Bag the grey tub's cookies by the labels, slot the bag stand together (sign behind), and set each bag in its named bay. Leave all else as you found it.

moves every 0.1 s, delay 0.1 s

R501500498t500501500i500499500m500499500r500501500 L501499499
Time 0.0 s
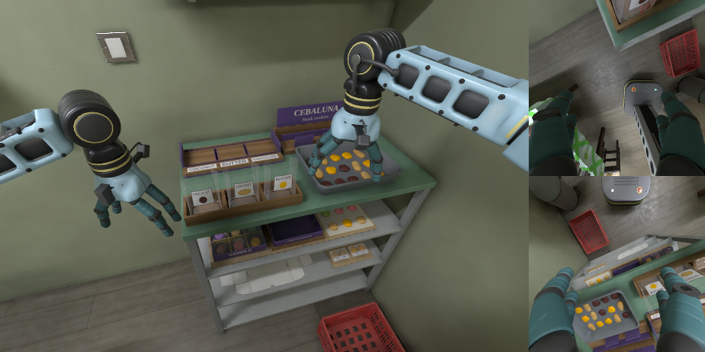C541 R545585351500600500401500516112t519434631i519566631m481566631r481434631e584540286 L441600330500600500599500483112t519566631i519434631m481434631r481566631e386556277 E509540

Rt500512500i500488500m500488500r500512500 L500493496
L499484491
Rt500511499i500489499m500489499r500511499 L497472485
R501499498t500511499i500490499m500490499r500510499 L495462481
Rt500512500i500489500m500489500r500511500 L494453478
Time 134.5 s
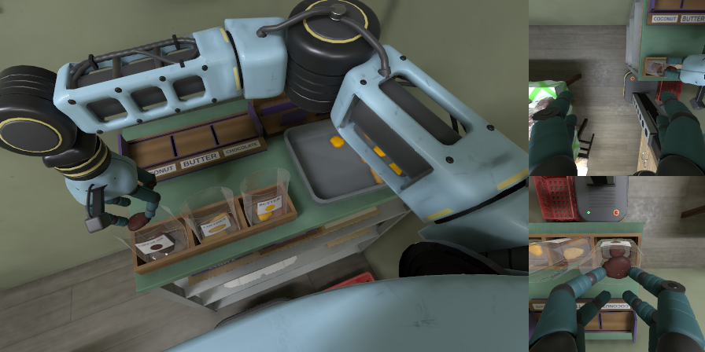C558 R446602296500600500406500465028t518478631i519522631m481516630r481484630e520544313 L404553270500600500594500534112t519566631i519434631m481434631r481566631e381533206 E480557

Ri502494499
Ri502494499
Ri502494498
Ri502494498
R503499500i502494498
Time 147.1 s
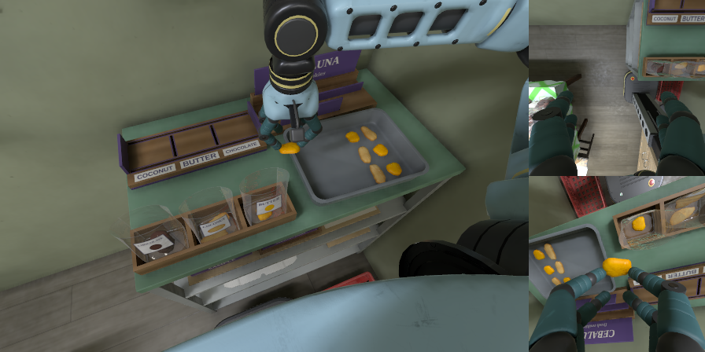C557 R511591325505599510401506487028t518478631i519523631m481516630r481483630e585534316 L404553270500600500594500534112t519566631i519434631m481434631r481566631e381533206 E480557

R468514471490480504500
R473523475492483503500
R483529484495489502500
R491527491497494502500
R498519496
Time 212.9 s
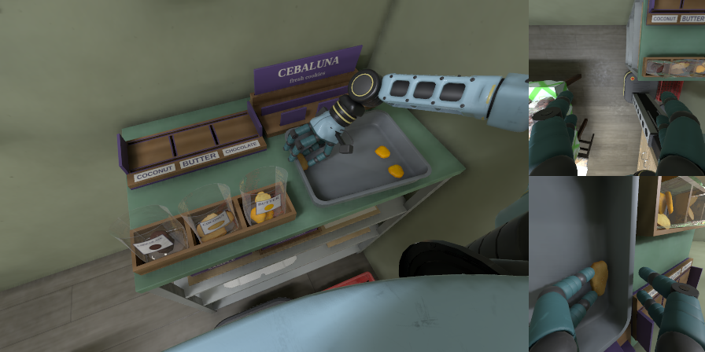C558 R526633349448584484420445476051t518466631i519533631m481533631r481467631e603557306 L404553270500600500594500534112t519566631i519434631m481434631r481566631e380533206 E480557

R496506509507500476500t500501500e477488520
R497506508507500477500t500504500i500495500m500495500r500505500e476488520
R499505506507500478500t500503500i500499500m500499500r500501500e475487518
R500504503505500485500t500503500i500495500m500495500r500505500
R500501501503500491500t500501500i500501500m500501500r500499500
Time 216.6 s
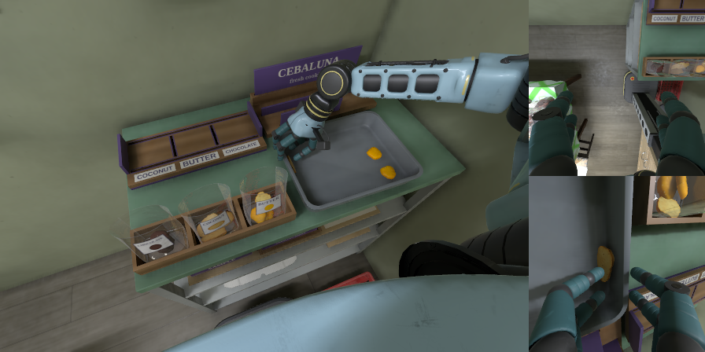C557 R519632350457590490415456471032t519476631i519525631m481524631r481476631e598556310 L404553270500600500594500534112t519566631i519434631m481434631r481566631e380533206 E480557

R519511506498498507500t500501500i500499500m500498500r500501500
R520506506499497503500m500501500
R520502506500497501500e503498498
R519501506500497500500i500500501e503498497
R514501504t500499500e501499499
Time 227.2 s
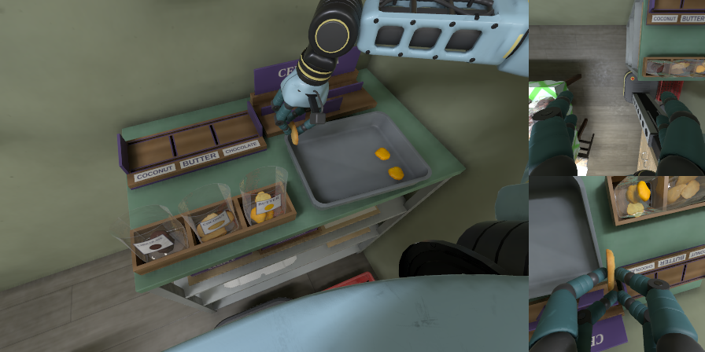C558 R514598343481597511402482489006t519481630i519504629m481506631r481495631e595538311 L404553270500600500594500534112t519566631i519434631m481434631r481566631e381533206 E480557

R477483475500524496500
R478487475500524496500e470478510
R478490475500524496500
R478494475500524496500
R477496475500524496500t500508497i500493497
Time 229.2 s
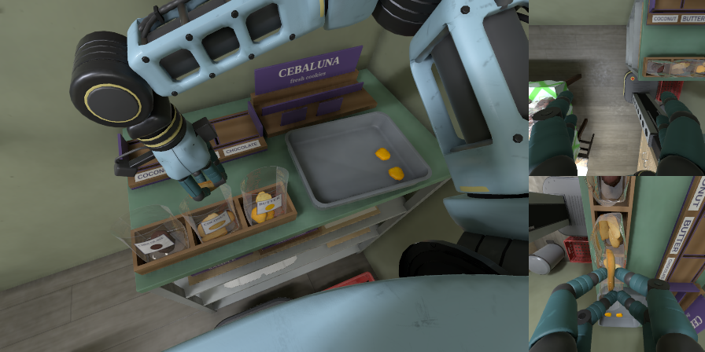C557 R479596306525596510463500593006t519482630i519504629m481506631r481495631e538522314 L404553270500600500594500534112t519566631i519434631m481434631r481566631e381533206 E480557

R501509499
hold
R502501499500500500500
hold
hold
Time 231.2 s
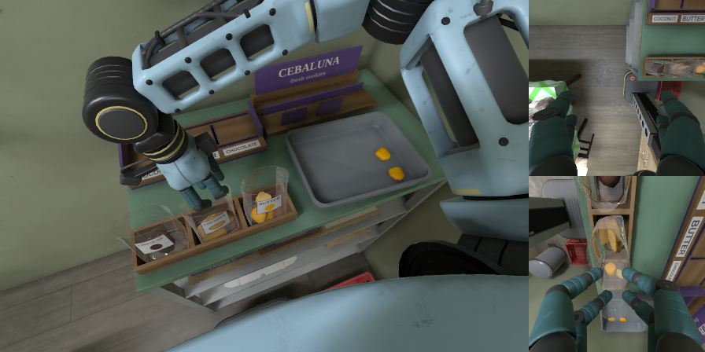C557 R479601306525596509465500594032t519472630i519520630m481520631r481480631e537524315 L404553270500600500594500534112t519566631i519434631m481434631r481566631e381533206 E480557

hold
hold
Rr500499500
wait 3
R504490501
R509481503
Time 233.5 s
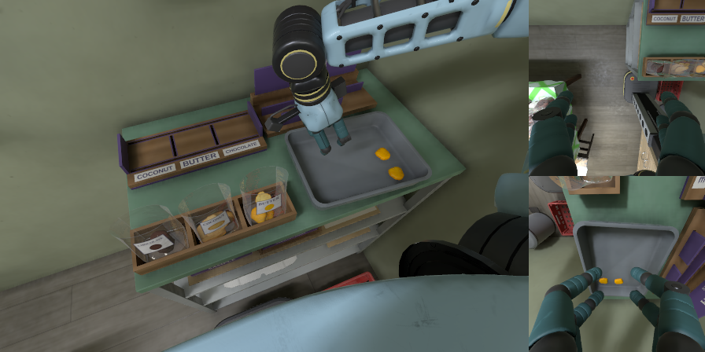C558 R539600336538591514465500594037t519473631i519526631m481526631r481473631e591529310 L404553270500600500594500534112t519566631i519434631m481434631r481566631e381533206 E480557

R559527523502500495500e539537485
R559528522502500495500e536540483
R559528522503500495500e533537480
R558528522503500495500e529534479
R557528521503500495500e524529479
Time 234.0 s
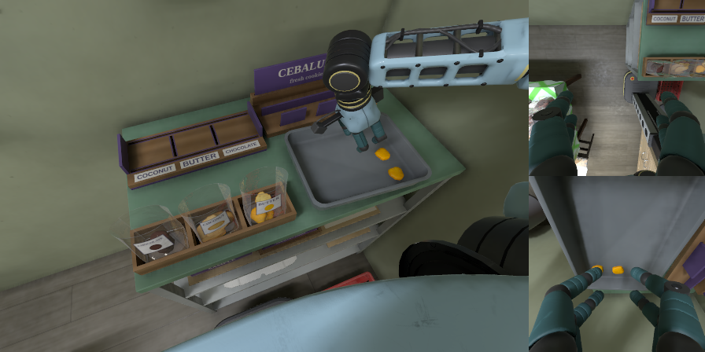C558 R560610345543589515465501594037t519473631i519526631m481526631r481473631e603542305 L404553270500600500594500534112t519566631i519434631m481434631r481566631e380533206 E480557

R554526520502500495500e519525482
R549524518502500495500
R542519515502500496500
R534515512502500497500
R522510507
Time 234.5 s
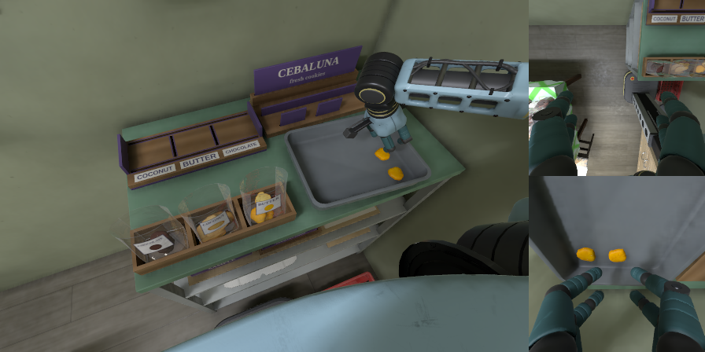C558 R582621354549586518466500594037t519473631i519526631m481526631r481473631e612552296 L404553270500600500594500534112t519566631i519434631m481434631r481566631e380533206 E480557

hold
hold
hold
R500499500
hold
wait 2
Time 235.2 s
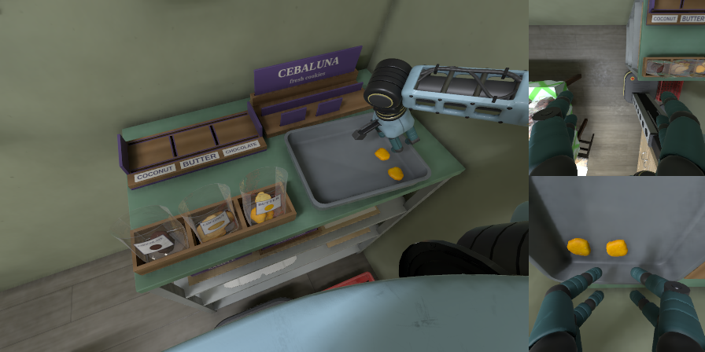C558 R586623355550585518466500594037t519473631i519526631m481526631r481473631e613552296 L404553270500600500594500534112t519566631i519434631m481434631r481566631e380533206 E480557

hold
hold
R499499498
R498499498
hold
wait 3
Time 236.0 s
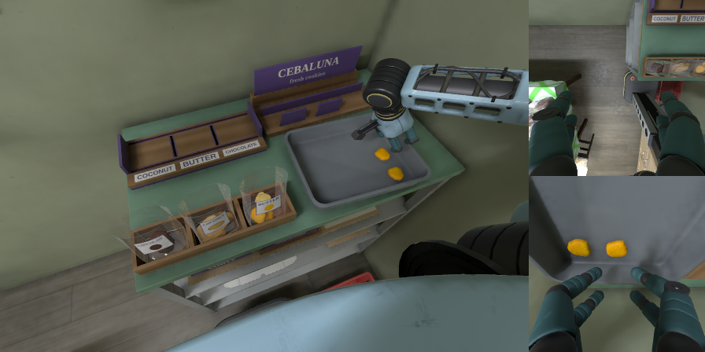C558 R586623355550585518466500594037t519473631i519526631m481526631r481473631e612552296 L404553270500600500594500534112t519566631i519434631m481434631r481566631e380533206 E480557

R505509501
R510518503
R511526503500501499500
R509528502
R505526501e495507506
R502522500t500501500m500499500r500501500e496508504
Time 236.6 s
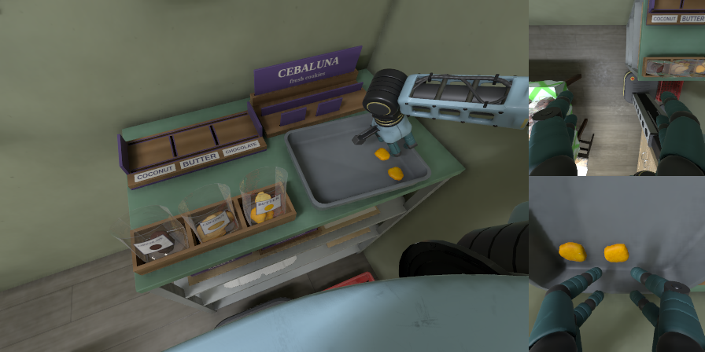C558 R589631356551584518467500594037t519473631i519526631m481526631r481473631e611554298 L404553270500600500594500534112t519566631i519434631m481434631r481566631e380533206 E480557

R501515499t500503499i500496499m500496499r500505499
R500509499t500501500i500500501m500499500r500501500
Rt500503499i500496499m500496499r500504499
Rt500499500i500501500m500501500r500500501
Rt500502500i500497500m500497500r500504500
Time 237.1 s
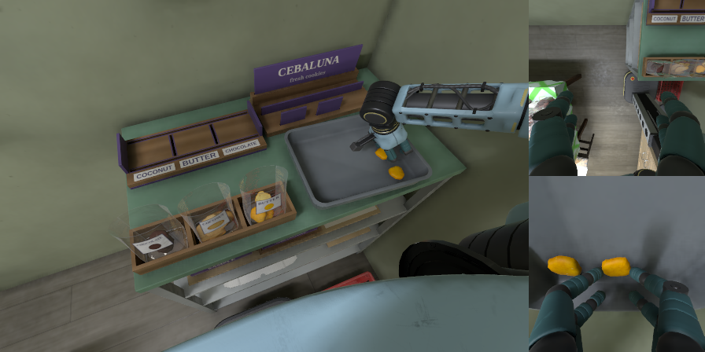C557 R589635356551584518467500594033t518475631i519524631m481524631r481476631e610555298 L404552270500600500594500534112t519566631i519434631m481434631r481566631e380533206 E480557

Ri500497500m500497500r500503499
Rt500502500r500503499
Rt500503500i500497500m500497500r500503500
R501500499i500497500r500502500
R501498499
R501495499t500503500i500496500m500498500r500502500
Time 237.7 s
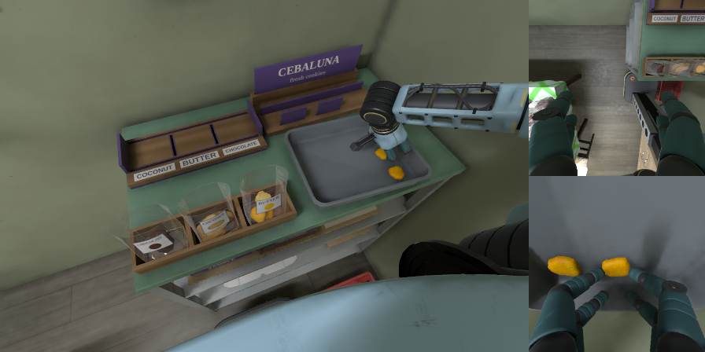C557 R589635356550584518466500594029t518477631i519523631m481520630r481481630e611555298 L404552270500600500594500534112t519566631i519434631m481434631r481566631e381533206 E480557

R500491499i500495499
R500486499i500495499r500502500
R500484499t500503500i500494499m500498500r500502500
R500487499t500504499
R500493499500500500500i500495499
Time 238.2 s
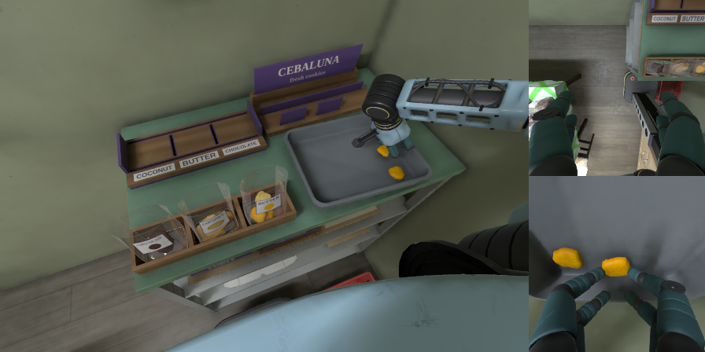C557 R589630356550585518466500594028t518478631i519522631m481517630r481483630e612554297 L404552270500600500594500534112t519566631i519434631m481434631r481566631e380533206 E480557

R500497499
hold
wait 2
R500487499
R499474499
R494459497499497501500
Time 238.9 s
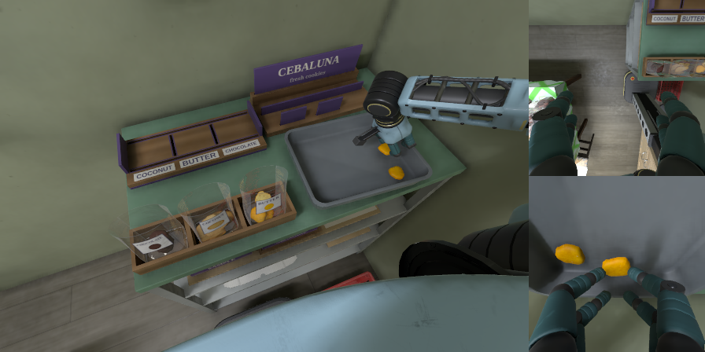C558 R589628356550585518466500594028t518478631i519522631m481517630r481484630e613554295 L404552270500600500594500534112t519566631i519434631m481434631r481566631e380533206 E480557

R488451494498494501500
R476451490495488502500
R466456487494483502500
R458466485492479503500
R455475484492478503500
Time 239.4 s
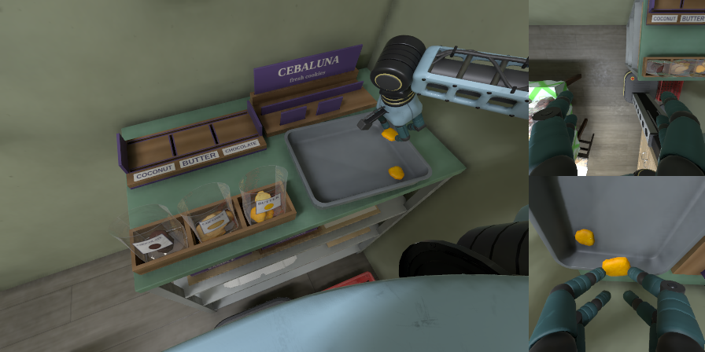C557 R581610354545587521453503588028t518478631i519522631m481517630r481484630e614552294 L404552270500600500594500534112t519566631i519434631m481434631r481566631e380533206 E480557

R454481484491478504500
R454484484491478504500e491488513
R454484484491477504500
R455484483491477504500
R454484483491477504500
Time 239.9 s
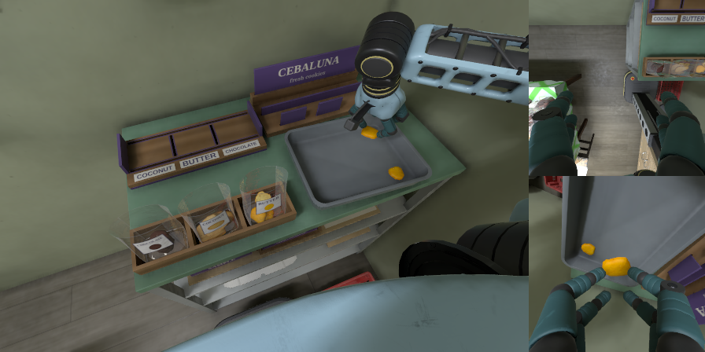C558 R562603348534591523428510569028t518478631i519522631m481517630r481484630e610548299 L404553270500600500594500534112t519566631i519434631m481434631r481566631e380533206 E480557

R454484483491477504500
R454484484491477504500
R454485483492477504500
R454485483492478505500e479485517
R454486482491478505500
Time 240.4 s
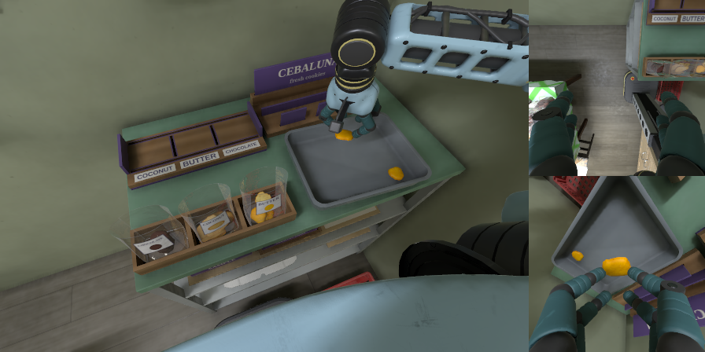C558 R543597341522595521410512541028t518478631i519522631m481517630r481484630e603544306 L404553270500600500594500534112t519566631i519434631m481434631r481566631e380533206 E480557

R455487481491478505500
R455489480491477504500
R456491478491477504500
R456493476491477504500
R457496473491477505500
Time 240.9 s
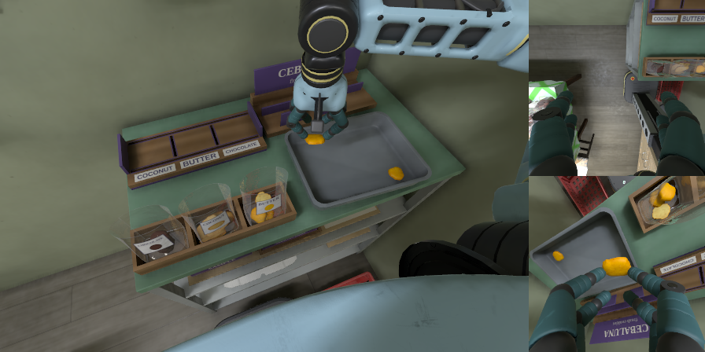C558 R525592333512598514401510509028t518478631i519522631m481517630r481484630e592539313 L404553270500600500594500534112t519566631i519434631m481434631r481566631e381533206 E480557

R457499470492477505500e472495514
R458502469491477505500e471495513
R459505469492478504500
R464514472492481504500
R471523477494484503500
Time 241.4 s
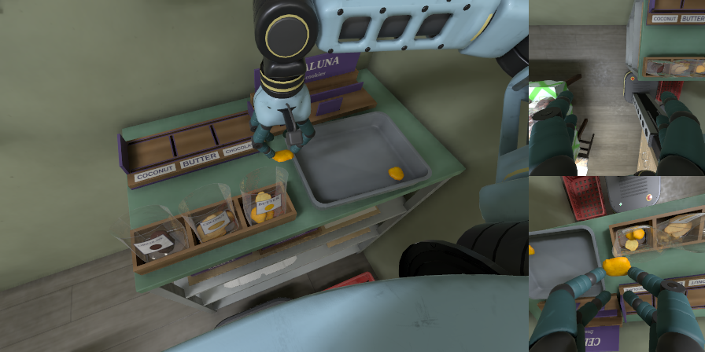C558 R509592323504600506402505479028t518478631i519522631m481517630r481484630e583537317 L404553270500600500594500534112t519566631i519434631m481434631r481566631e381533206 E480557

R482528485496490503500
R491527492
R498519496
hold
hold
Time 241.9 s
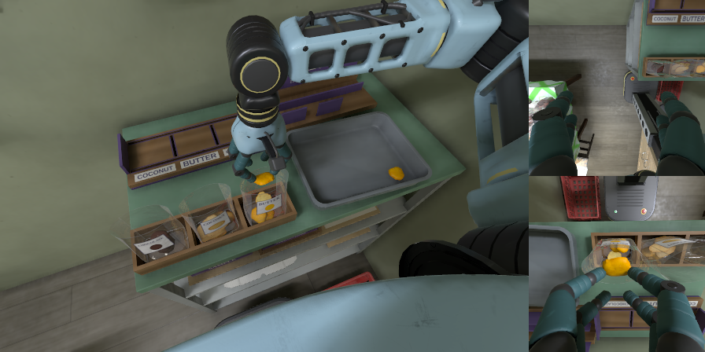C558 R500602316500600501406500465028t518478631i519522631m481517630r481484630e577542321 L404553270500600500594500534112t519566631i519434631m481434631r481566631e381533206 E480557

hold
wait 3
R502500500
hold
hold
hold
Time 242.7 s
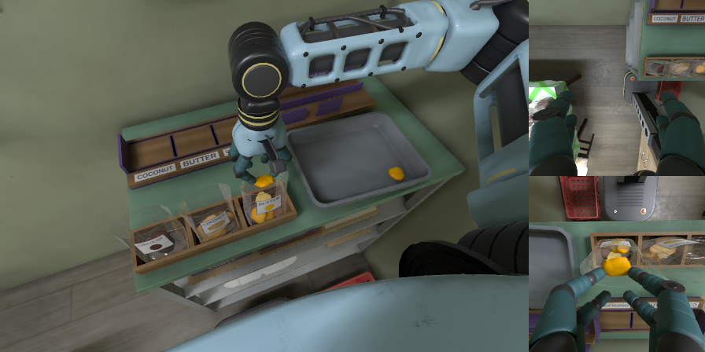C558 R501602317500600501406500465028t518478631i519522631m481517630r481484630e577542321 L404553270500600500594500534112t519566631i519434631m481434631r481566631e381533206 E480557

Rt500502500i500496499
Rt500501500i500499500
Rt500499500i500501500m500501500r500499500
Rt500497500i500503500m500504500r500496500
Rt500495500i500505500m500506500r500494500
Rt500492500i500508500m500511501r500488501
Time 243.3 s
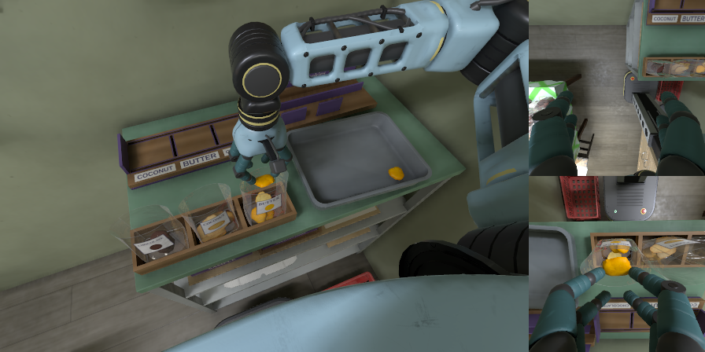C558 R501602317500600501406500465032t518476631i519524631m481519630r481482630e577542321 L404553270500600500594500534112t519566631i519434631m481434631r481566631e381533206 E480557

Rt500495500i500506500m500510501
hold
Ri500501500m500504500r500496500
hold
hold
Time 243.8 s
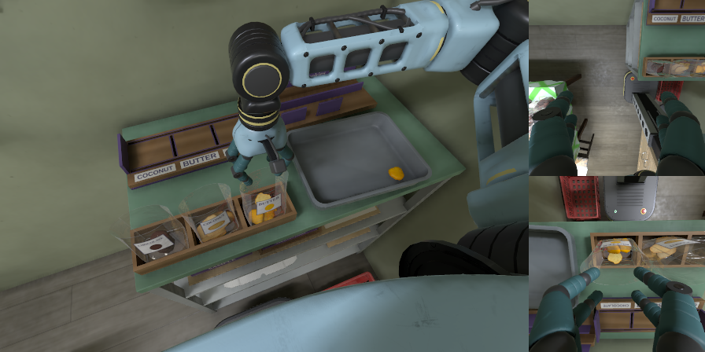C558 R501602317500600501406500465044t518470631i519530631m481530631r481470631e577542321 L404553270500600500594500534112t519566631i519434631m481434631r481566631e381533206 E480557

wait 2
R504489501500501500500
R509479505501504499500
R520478513504510498500
R530485520506516497500t500495500i500505500m500506500r500495500e522492490
R538493525508520496500t500486500i500514500m500514500r500486500e527495488
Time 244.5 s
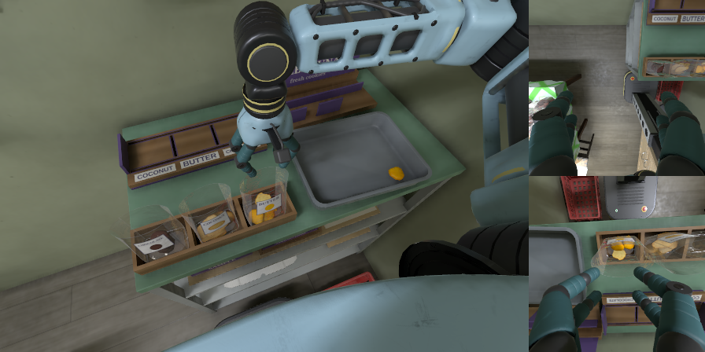C558 R506596320502600504404503474046t518469631i519531631m481531631r481469631e581540319 L404553270500600500594500534112t519566631i519434631m481434631r481566631e381533206 E480557

R541497527508522496500e528498487
R542500526508523496500e529501486
R543503524508523496500
R543506521509523496500
R544508518509523495500
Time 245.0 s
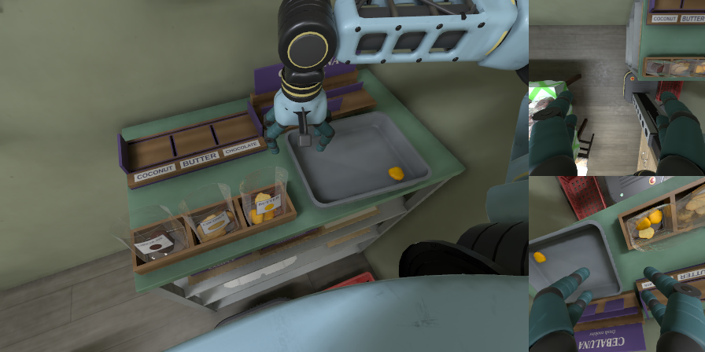C558 R522597331509599513401509506071t518456631i519544631m481543631r481457631e593540313 L404553270500600500594500534112t519566631i519434631m481434631r481566631e381533206 E480557

R545510515509523495500
R546512513508523495500
R546515510508523496500
R546517508508523496500
R546519507509523496500
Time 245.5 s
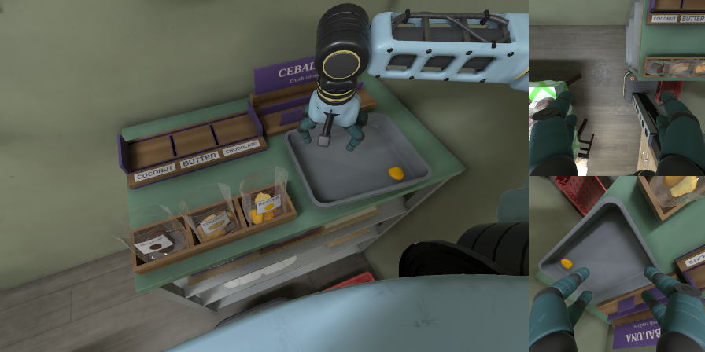C558 R541602337520596519409512539071t518456631i519544631m481544631r481456631e603545305 L404553270500600500594500534112t519566631i519434631m481434631r481566631e380533206 E480557

R547519506509523495500
R547520505509523495500
R547520505509523495500
R547520505508523496500
R547520505508522496500
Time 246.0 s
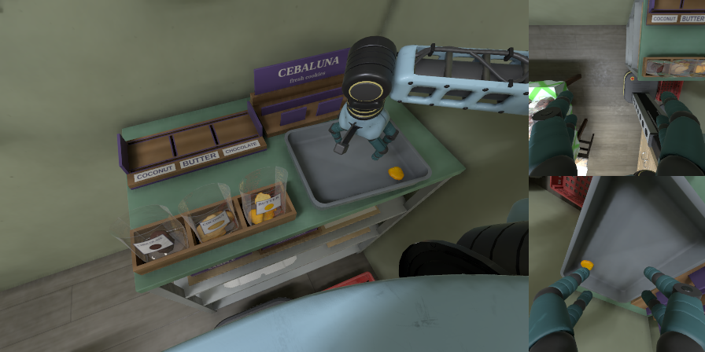C557 R560610340533592522427510568071t518456631i519544631m481544631r481456631e612551297 L404553270500600500594500534112t519566631i519434631m481434631r481566631e380533206 E480557

R547520505508522496500
R547520505509522495500
R547520505509523495500
R546520505509522496500
R542518504508520496500
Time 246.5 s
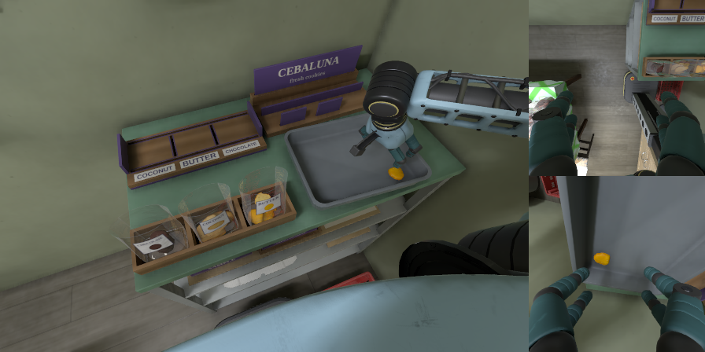C557 R580618342545587520453504588071t518456631i519544631m481544631r481456631e617555289 L404553270500600500594500534112t519566631i519434631m481434631r481566631e380533206 E480557

R535515504506517497500
R523509502504511498500
hold
hold
hold
